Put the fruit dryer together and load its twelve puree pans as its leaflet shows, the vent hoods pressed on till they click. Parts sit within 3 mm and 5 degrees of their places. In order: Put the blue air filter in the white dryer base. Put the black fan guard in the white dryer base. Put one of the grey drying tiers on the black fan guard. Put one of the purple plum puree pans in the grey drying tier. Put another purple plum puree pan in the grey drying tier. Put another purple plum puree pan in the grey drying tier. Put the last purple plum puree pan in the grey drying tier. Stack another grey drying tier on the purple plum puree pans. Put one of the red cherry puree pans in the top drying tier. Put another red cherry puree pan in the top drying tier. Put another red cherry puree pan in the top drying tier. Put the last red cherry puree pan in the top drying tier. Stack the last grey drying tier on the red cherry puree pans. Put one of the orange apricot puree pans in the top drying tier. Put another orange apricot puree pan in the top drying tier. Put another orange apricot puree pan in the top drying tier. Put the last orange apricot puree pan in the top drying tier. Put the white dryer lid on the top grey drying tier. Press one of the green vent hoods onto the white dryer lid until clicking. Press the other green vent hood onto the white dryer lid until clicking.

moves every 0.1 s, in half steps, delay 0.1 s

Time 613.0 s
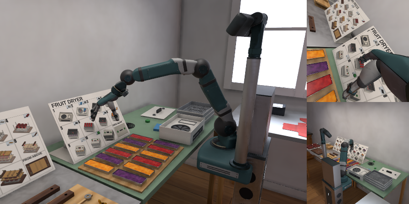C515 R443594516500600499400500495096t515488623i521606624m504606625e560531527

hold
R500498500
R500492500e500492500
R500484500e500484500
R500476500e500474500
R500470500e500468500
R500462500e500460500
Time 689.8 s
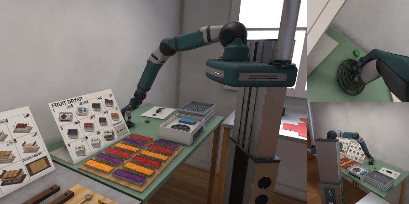C515 R460631603500600500425500566011t515531624i524556626m506559625e522505554

R535422473t501513496i499493497m500494497
R552420459t501515495i499492497m500493497
R563424450t501517495i498491497m500492497
R563434450t501518495i498491497
R555448455498502500500m499491496
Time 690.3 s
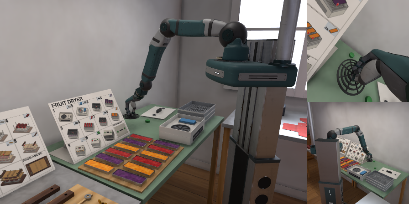C515 R470612596499600501425499566011t515532624i524556625m506559625e522480554

R544458464t502518494
R533470475
R522480484
hold
R502498496
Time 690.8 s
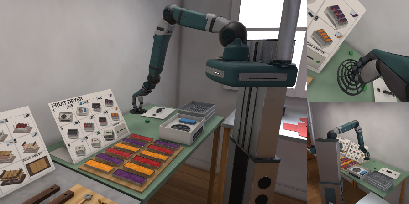C515 R480602588499600500426499567010t515532624i524556626m506559625e525466552

hold
hold
hold
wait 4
B497500501
B489500506
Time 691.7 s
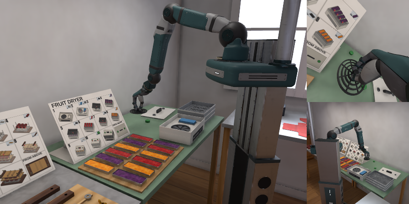C515 R480602587500600500426500567010t515532624i524556626m506559625e525465552

B477500511
B464500514
B453500515
B444500521
B438500526
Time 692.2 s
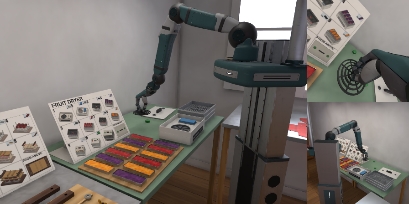C515 R486602581500600500422500563010t515532624i524556626m506559625e535465549

B434500530
B431500534
B431499536
R500500500 B433499536
B439500533
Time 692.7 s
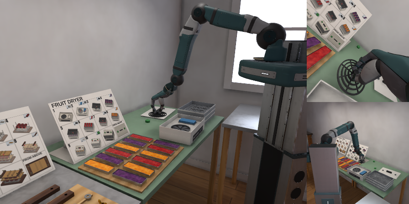C515 R512602572500600500415500552010t515532624i524556626m506559625e563465546

B447500528
B457500526
B467501520
B479501513
R498500502
